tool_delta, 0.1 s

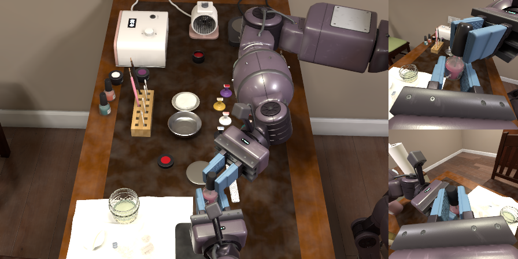R 55 780 597, -68 12 -72, -73 -2 69, 20. L 47 831 590, -18 0 98, 98 2 18, 30. Camera 1047, 2 73 68, 100 -2 0

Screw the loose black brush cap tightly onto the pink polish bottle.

R497500504500499500480 L501500500500500500470
